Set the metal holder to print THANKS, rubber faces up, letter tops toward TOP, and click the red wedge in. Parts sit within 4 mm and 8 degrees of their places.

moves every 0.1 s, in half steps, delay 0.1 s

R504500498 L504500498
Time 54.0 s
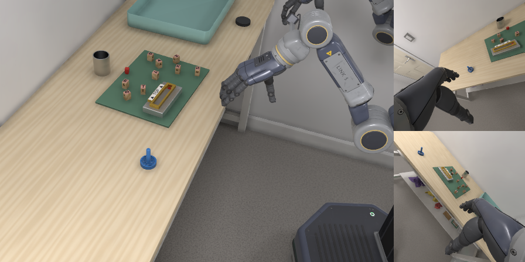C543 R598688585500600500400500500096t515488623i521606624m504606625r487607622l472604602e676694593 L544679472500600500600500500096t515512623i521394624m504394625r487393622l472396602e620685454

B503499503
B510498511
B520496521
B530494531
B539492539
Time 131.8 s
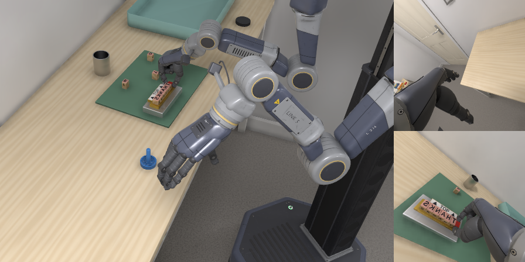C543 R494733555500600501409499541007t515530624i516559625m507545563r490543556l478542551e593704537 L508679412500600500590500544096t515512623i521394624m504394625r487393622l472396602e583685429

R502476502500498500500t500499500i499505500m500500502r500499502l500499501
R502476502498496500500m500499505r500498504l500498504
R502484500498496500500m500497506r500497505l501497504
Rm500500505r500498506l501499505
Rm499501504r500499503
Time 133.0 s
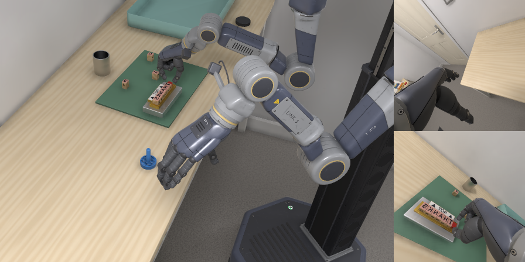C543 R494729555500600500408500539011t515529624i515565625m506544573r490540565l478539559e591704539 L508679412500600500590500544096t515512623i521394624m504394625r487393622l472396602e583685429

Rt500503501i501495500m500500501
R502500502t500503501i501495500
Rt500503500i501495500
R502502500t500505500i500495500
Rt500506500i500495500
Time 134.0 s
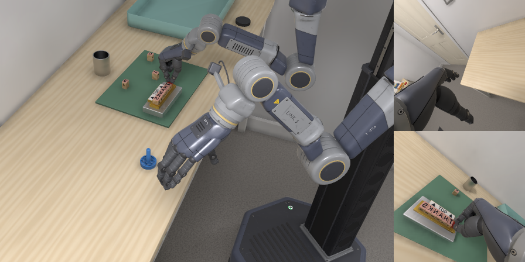C543 R494730555500600500408500539000t515539625i517552626m506544574r490540566l478540559e592704539 L508679412500600500590500544096t515512623i521394624m504394625r487393622l472396602e583685429

Rt500505499i500499500r500501498
Rt500505499m500500499l500500499
Rt500504499m500500501r500500501l500500501
Rt501506498i501497499
R500498502t501506498i501496499m500500499r499500500l501500500
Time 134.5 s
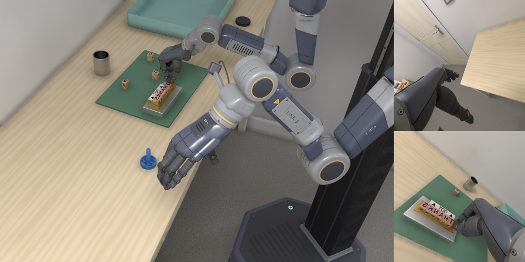C543 R494730555500600500408500539000t515540625i517551626m506544572r490541564l479540557e592704538 L508679412500600500590500544096t515512623i521394624m504394625r487393622l472396602e583685429

R498498502r500500499l500500499
R498502502t500505498i500498499
R500508500t500506498i500497499m500500499r500500499l500500499
R502514500t501507498i501494498m500500498r500501498l500500498
R502520500t501507498i501496498m500500498
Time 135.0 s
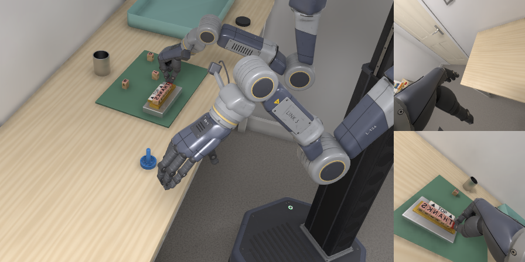C543 R493730555500600500408500539000t514539625i517550625m506544571r490540563l479540557e591704539 L508679412500600500590500544096t515512623i521394624m504394625r487393622l472396602e583685429

R502524500500502498500t501506499i501497499
R502530500
R500534500
Ri500497499m500500501
Rt502507499i500496499l501500501
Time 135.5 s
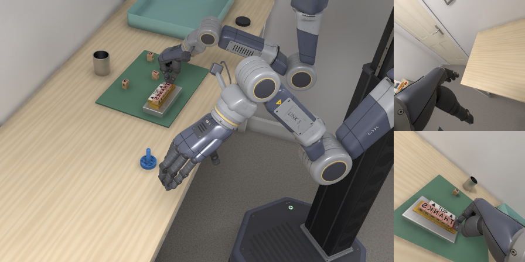C543 R493731555499600500408499540000t514539625i518549625m506544569r490541562l478540556e592704539 L509679411500600500590500544096t515512623i521394624m504394625r487393622l472396602e583685429

hold
hold
R502520502t502505499i500497499r500500501
R502508502t502496500i499506501m500500501r500500502l500500501
R500494504t502483500i499518501m500500503r500499503l500500502
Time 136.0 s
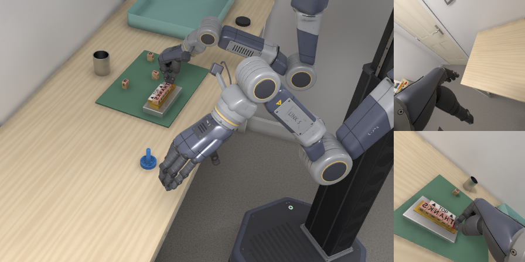C543 R493731555499600500408499540000t513541625i517551626m506544570r490541562l479540556e591704539 L509679411500600500590500544096t515512623i521394624m504394625r487393622l472396602e583685429

R502480504t502478500i499523500m500500504r500499503
R506462501t501478499i499520499l500500502
R510450503t500490499i499510499
R512446505
R515444507
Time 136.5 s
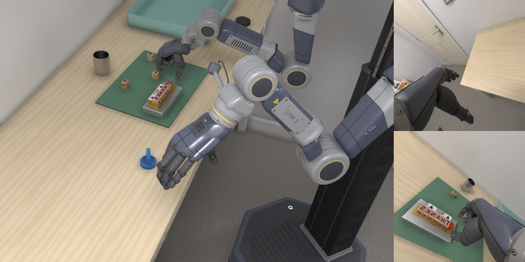C543 R494724555500600500408500540026t515518624i515575625m506544574r490540566l479539559e589705541 L508679412500600500590500544096t515512623i521394624m504394625r487393622l472396602e583685429

R517450507
R515460507
R512474505
R508484503
hold
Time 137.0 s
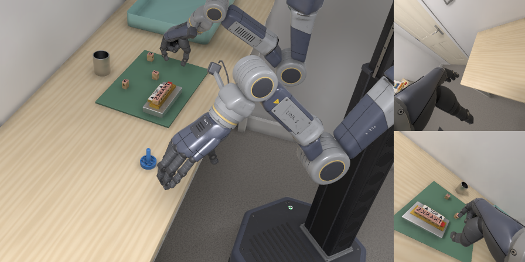C543 R497712557500600500408500540027t515518624i515575625m506544574r490540566l479539559e586705545 L508679412500600500590500544096t515512623i521394624m504394625r487393622l472396602e583685429

hold
hold
hold
hold
R515498507
R531498515
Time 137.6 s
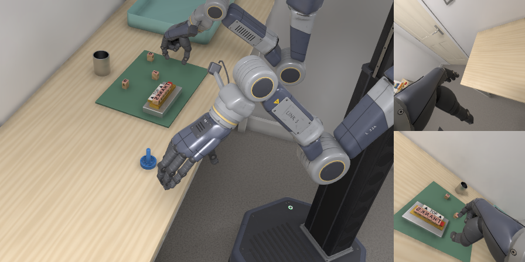C543 R498712557500600500408500540027t515518624i515575625m506544574r490540566l479539559e586705545 L508679412500600500590500544096t515512623i521394624m504394625r487393622l472396602e583685429

R563498529
R590500543e557490411
R605500551e549480393
R607504551
R598520548
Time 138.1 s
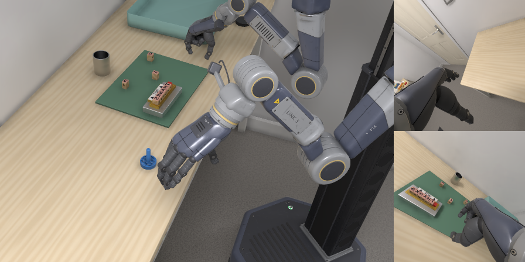C543 R519711568500600500408500540027t515518624i515575625m506544574r490540566l479539559e597702527 L508679412500600500590500544096t515512623i521394624m504394625r487393622l472396602e583685429

R586536543e523474436
R565540533
R546536524
R529524516e513490489
R515512507e516496501
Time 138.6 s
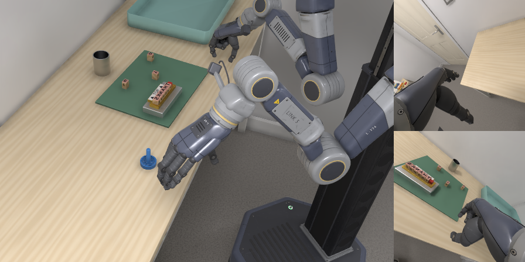C543 R537720577500600500408500540027t515518624i515575625m506544574r490540566l479539559e601696510 L508679412500600500590500544096t515512623i521394624m504394625r487393622l472396602e583685429

hold
R502502500
R502500500
hold
hold
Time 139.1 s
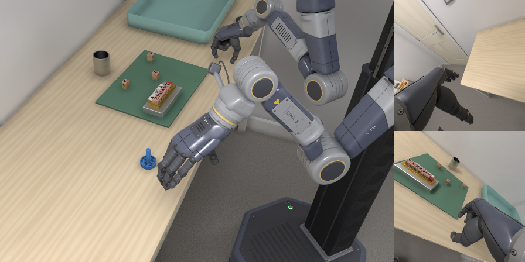C543 R538721577500600500408500540027t515518624i515575625m506544574r490540566l479539559e603695510 L508679412500600500590500544096t515512623i521394624m504394625r487393622l472396602e583685429

hold
hold
hold
hold
hold
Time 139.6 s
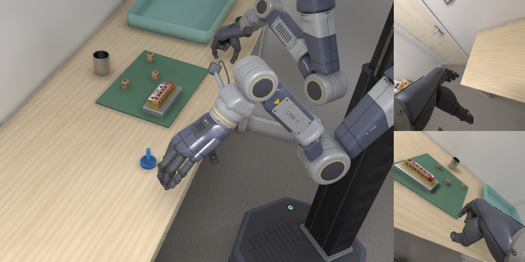C543 R538721577500600500408500540027t515518624i515575625m506544574r490540566l479539559e603695510 L508679412500600500590500544096t515512623i521394624m504394625r487393622l472396602e583685429

done
